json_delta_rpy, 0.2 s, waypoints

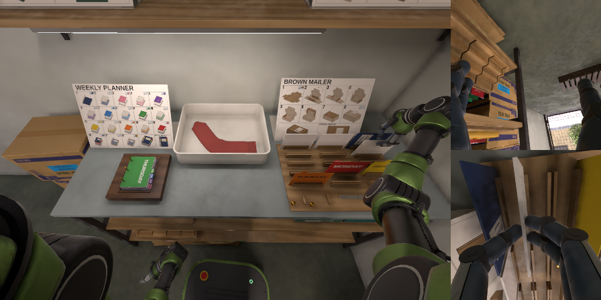R 672 -610 922, 0 0 -100, -100 -10 0, 2, tips 0 -12 146, 12 7 147, -12 8 147. L 159 365 461, 9 49 -87, -89 43 16, 126, tips 0 75 145, 12 -74 147, -12 -74 147. Base. Head 6 53. Camera 107 5 1522, 60 6 -80, 10 -100 0

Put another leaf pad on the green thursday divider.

{"right": {"position": {"x": -4.0, "y": 10.7, "z": 36.4}, "rotation": {"roll": -7.0, "pitch": 1.3, "yaw": 1.5}, "grip": 0.00, "thumb": {"thumb_x": 0.0, "thumb_y": 19.3, "thumb_z": -9.5}, "index": {"index_x": 0.0, "index_y": -10.8, "index_z": -5.6}, "middle": {"middle_x": 0.0, "middle_y": -14.6, "middle_z": -6.5}}, "left": {"rotation": {"roll": -0.1, "pitch": 0.0, "yaw": 0.0}}, "base": {"forward": 0.1, "left": 0.1, "turn_left": 0.0}, "head": {"pan": -0.1, "tilt": 0.0}}
